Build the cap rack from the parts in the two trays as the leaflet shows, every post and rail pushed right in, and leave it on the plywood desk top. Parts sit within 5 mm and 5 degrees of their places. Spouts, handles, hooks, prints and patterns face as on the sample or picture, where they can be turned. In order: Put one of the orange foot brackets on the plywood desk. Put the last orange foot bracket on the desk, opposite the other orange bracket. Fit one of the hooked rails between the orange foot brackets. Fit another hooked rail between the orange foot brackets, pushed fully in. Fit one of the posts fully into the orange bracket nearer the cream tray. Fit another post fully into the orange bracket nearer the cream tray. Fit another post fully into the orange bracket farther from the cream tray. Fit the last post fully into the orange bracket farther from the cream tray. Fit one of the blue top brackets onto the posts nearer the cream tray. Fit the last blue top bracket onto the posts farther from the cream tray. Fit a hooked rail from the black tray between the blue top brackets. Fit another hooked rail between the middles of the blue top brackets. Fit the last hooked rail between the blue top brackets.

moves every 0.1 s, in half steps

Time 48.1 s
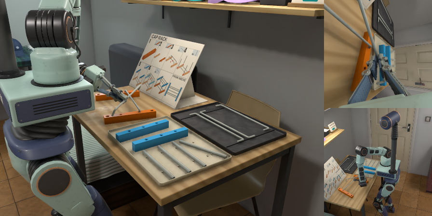C522 R460606533586539467537408486006e420491545

R454512549490440469500
R457512548493442468500e390580504
R459512545496444471500e401578495
R468510539497454476500
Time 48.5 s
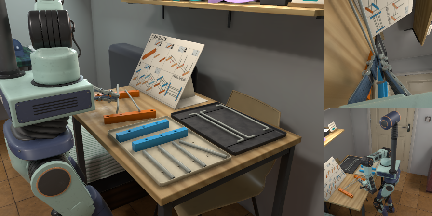C522 R451609543598517505517402502006e396508546

R475506529498464482500
R486504517500480490500
hold
hold
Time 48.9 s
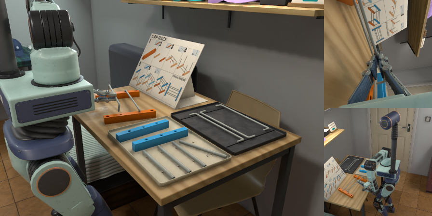C522 R449610546598511518511401504006e387515544

hold
hold
hold
R502510501
R502520501
